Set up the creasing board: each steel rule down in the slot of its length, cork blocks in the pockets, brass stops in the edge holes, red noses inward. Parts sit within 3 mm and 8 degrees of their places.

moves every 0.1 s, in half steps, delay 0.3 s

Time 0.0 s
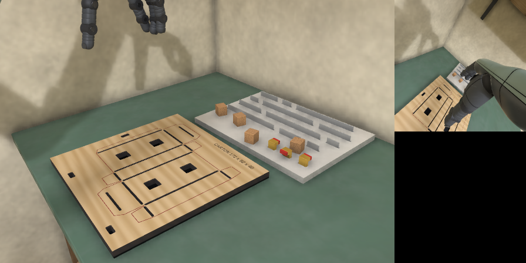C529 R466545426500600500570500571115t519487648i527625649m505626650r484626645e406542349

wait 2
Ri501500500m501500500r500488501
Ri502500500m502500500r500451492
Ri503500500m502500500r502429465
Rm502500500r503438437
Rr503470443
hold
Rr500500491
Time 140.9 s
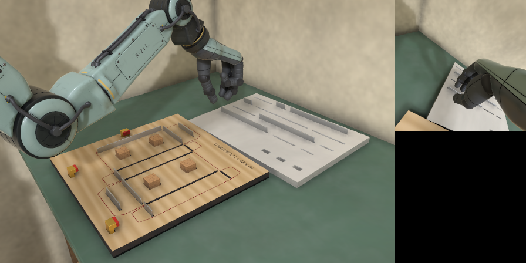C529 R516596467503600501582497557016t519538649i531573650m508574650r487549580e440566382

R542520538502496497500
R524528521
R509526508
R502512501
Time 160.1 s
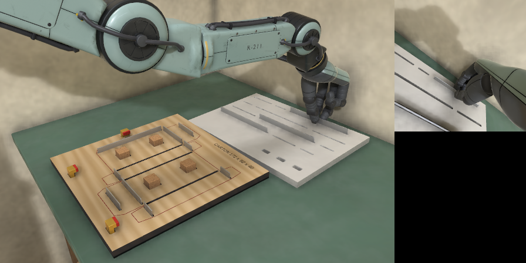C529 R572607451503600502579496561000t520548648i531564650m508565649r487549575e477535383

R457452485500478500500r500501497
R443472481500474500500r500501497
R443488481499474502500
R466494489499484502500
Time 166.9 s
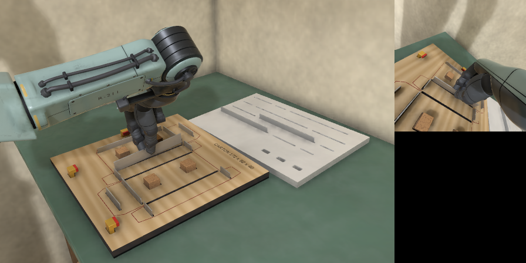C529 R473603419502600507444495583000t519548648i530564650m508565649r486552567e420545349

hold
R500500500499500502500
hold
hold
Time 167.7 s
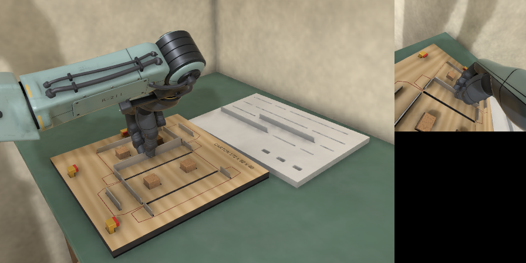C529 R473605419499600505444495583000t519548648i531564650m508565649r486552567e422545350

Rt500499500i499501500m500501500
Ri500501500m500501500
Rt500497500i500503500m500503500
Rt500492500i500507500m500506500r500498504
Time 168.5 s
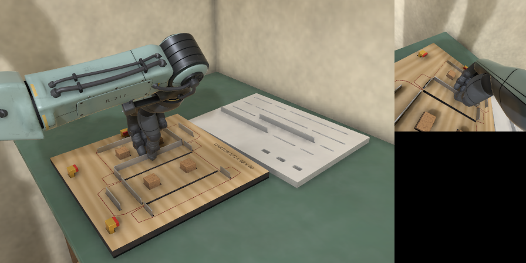C529 R473606419498600504444495583009t520543648i530570650m508570650r487551569e423545350

R506464502500504500500t500501500r500498505
R522458507500514500500t500503500r500499503
R540462512499526502500t500504500
R554474517499532502500r500500501
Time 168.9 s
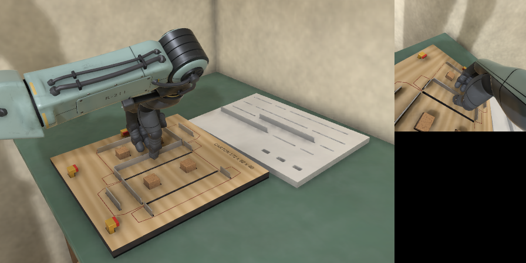C529 R474603419498600504444495583020t519534648i531573650m508573650r487549577e422545350

R561488520500534500500
R566496520501536498500
R566498520501536498500
R564498519499534497500
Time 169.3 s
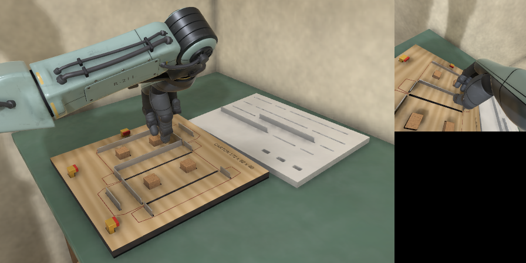C529 R483596422498600504462496592016t520538648i531573650m508573650r487548579e425544351

R564500519498534499500
R566500520501536498500
R566500520501536498500
R565500517499536497500
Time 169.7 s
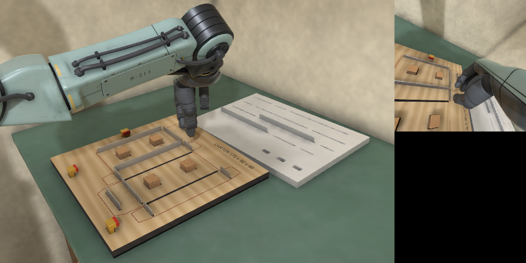C529 R499596427499600504491496600016t520538648i531573650m508573650r487548579e432542354

R566500520499536497500
R566500520499534497500
R566500520499534497500
R563500521499536497500
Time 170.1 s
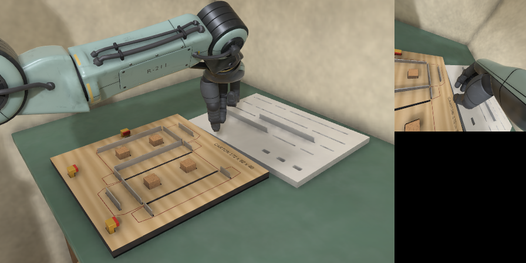C529 R512596431500600504516496599016t520538648i531573650m508573650r487548579e436540357

R563500521499536497500
R564500519501536498500
R566500520501536498500
R566500520499534497500
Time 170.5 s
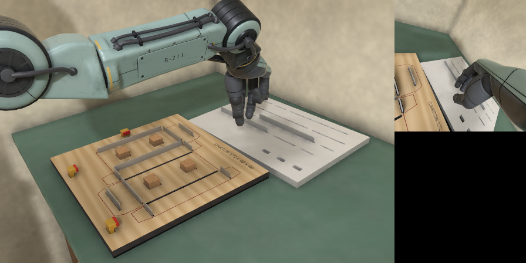C529 R527596436501600503542497591016t520539648i531573650m508573650r487548579e443537361

R563504521499534497500
R561512520499536497500
R554518517499532497500
R534526511499522497500
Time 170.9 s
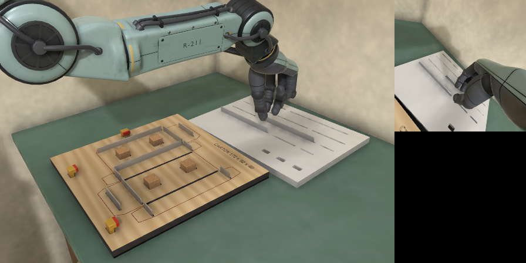C529 R542596440501600503564497577016t520539648i531573650m508573650r487548579e451531367

R514528504499512497500
R503518502
hold
hold
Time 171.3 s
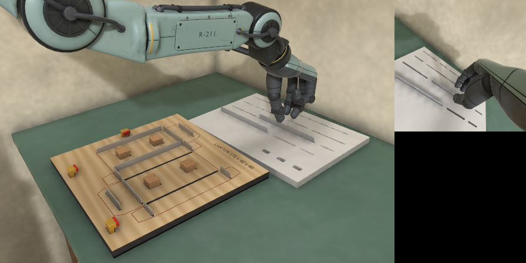C529 R551601443502600503579497562016t520539648i531573650m508573650r487548580e459524374

hold
R500518500t500501500i500497500m500498500
R500532500t500504500i500495500m500495500
R499524502i500494500
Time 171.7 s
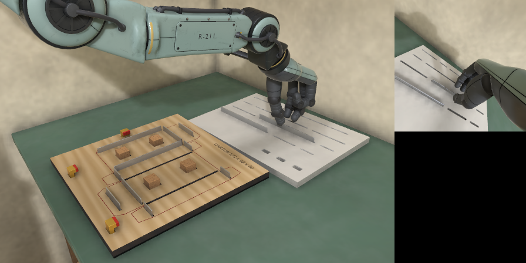C529 R551602443503600502579496561016t520539648i531573650m508573650r487548579e459523375

Rt500504500i500494500m500495500
Rt500504500i500494500m500495500
Ri500494499m500495500
Rt500504500m500495500
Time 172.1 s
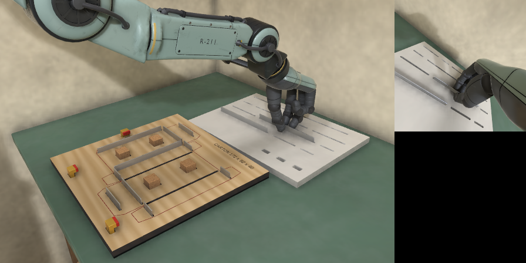C529 R552607444503600502579496561008t520542648i531568650m508569650r487548580e461521376

Rt500504500i500499500
Rt500501499i499498499m500499499
Rt500505498i499497499m500498498r500500498
Rt501509497i499494498m499496498r500500496
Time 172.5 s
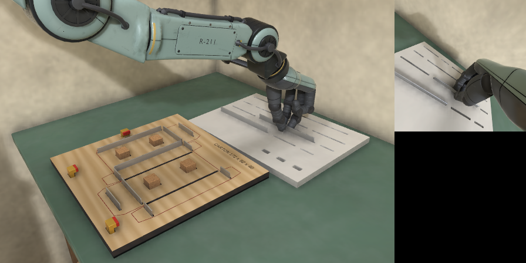C529 R551607444503600502579496561000t520545649i531563650m508564650r487548580e461521376

Rt501509497m499496498
R500496500t501511497m499495498r500500496
R498480499t501514495i498493497m500494497r500500497
R498462499i498492497r500500497
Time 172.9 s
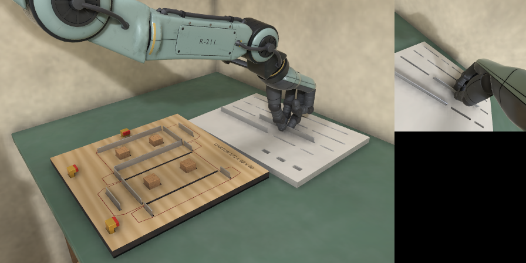C529 R551607444503600502579496561000t520546648i531563650m508563650r487549577e461521376

R489448495497490501500t501515495i497491497m500493497r500501497
R478442490498480499500i498492497r500501497
R462456482500472500500r500501497
R447472474500466500500t502515495m499493496r500501497
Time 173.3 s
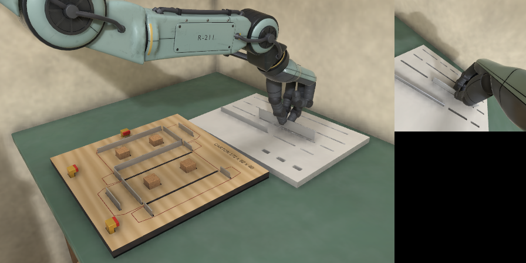C529 R551601443503600502578496562000t520547648i531562650m508563649r487549573e459523375

R440486471500462500500
R437496472499462502500
R435500471499462502500r500502499
R436502469500462500500
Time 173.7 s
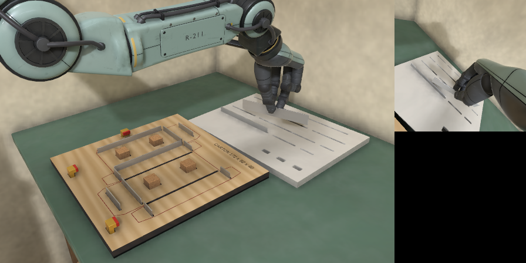C529 R542592439504600502563496578000t520546648i531562650m509563650r487550569e451531368

R436502469500462500500
R435500471499464502500
R437500472499464502500
R437502472499462502500
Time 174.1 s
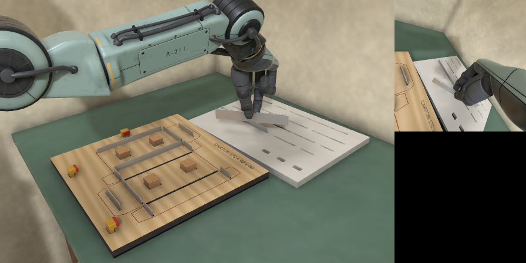C529 R527592432505600503538495593000t520547648i531562650m509563649r486552568e443537361

R436502469500462500500
R436502469502462501500
R438502470501462503500
R438500470499462502500
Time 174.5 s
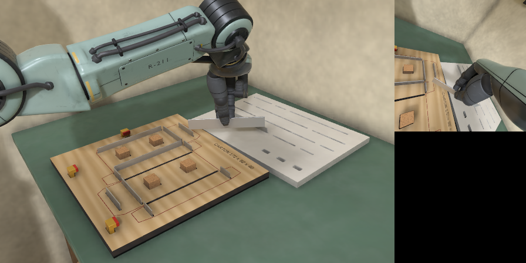C529 R513592426504600504510496599000t520547648i531562650m509563649r486552568e437540356

R437500472500462500500
R435502471500464500500
R436504469499464502500
R438508470499462502500
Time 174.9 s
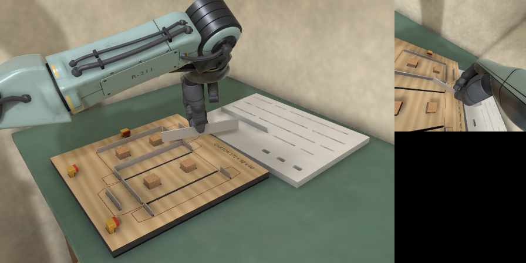C529 R499592419504600506482495598000t520547648i531562650m509563649r486552568e431543352

R441518473501462503500
R448528477502464501500
R467536485499476502500
R487536494499488502500
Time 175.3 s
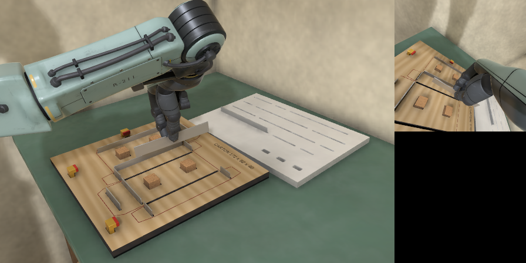C529 R485593413503600507455495589000t520547648i531562650m509563649r486552568e425545349

R498522499
hold
R501500498
hold
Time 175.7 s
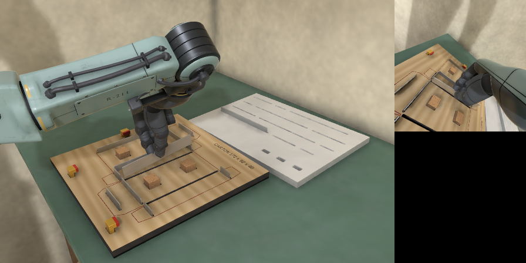C529 R479600410501600507442495581000t520547648i531562650m509563649r486552568e423545348

R500500500
R501504503500506500500
R501506503500510500500
R499506502
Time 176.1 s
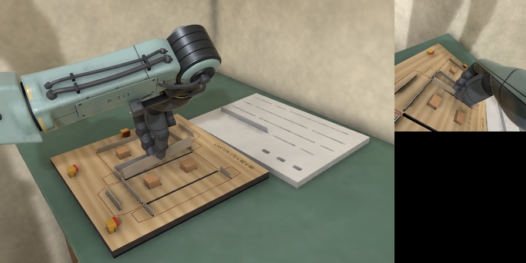C529 R479600410501600507442495581000t520547648i531562650m509563649r486552568e423545348

R496506502500502500500
R496508502
R498508503
R497508501
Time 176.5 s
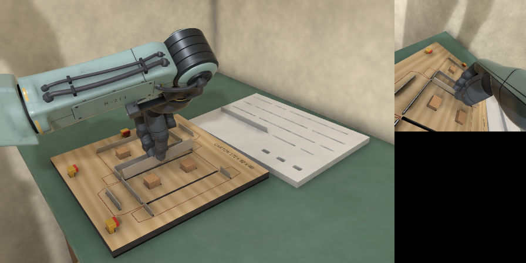C529 R479602410501600507446495584000t520547648i531562650m509563649r486552568e422545347

R495508497
R498508496498500503500
R501506498497500505500
R500504500
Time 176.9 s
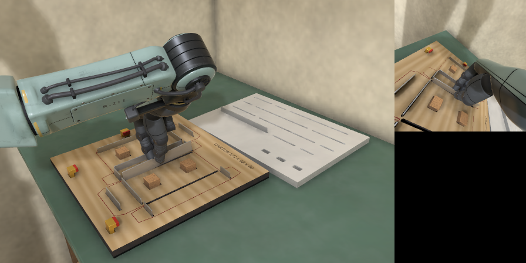C529 R479604411501600507446495584000t520547648i531562650m509563649r486552568e421545347

R500502500499500502500
hold
hold
R500504500499500502500t501508498i499496499m499496499
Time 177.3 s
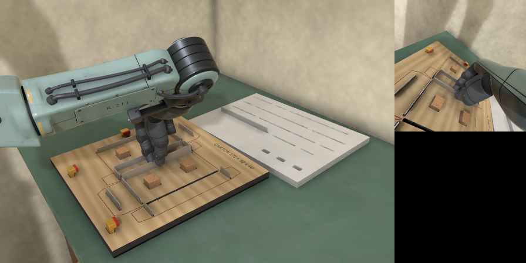C529 R479605411499600506446495584000t520547648i531562650m509563649r486552568e422545348

R502508501498500503500t501500500i500499500m500499500
R502508501498500503500t500499500i500501500m500501500
hold
Rt500499499i500501499m500501499
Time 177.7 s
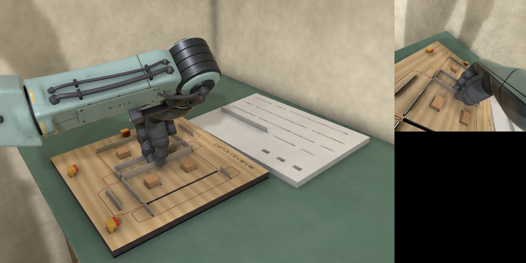C529 R479606411497600505446495584000t520546649i531562650m508564650r486552568e424545348

R500502500t500499500i500501500m500501500
Rt500494500i500506500m500505499r500500501
Rt500490501i499511500m500509500r500498505
Rt500489501i500509500r500499506
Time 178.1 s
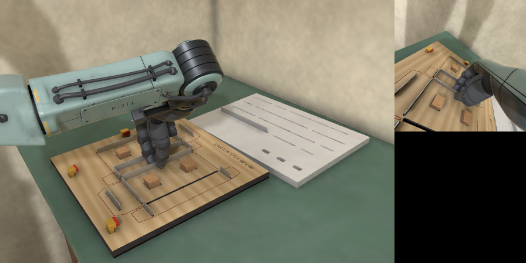C529 R479606411497600504446495584000t520545648i531564650m509565650r486552568e424545349

Rt500489501i500505500r500499506
R500498500t500491501r500499506
R500482500r500498505
R503464502500504500500t500498500r500498504
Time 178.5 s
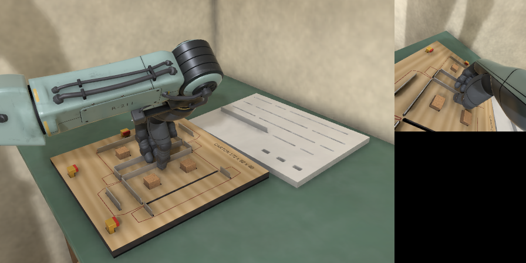C529 R479606411497600504446495584016t520538648i531574650m509573650r487551573e424545349

R514458514500516500500t500504500
R527464525500528500500t500507500
R537476535500534500500r500500501
R543486541500536500500
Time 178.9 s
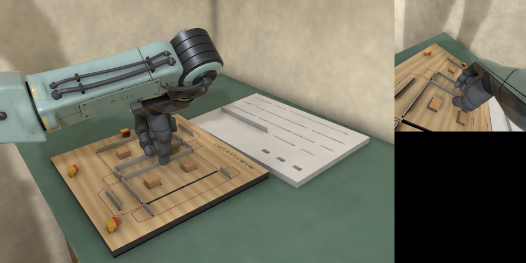C529 R480601411497600504449495586024t520531649i531574650m509574650r487549579e424545349

R546494543500536500500
R546498543501538498500
R544500542501538498500
R544498542499538497500
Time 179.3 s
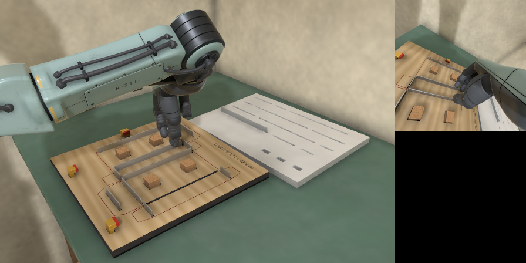C529 R488596419498600504473495596017t520538649i531574650m509574650r487548580e425544350

R545498540499538497500
R544500542501538498500
R544502542501538498500
R546500543499538497500
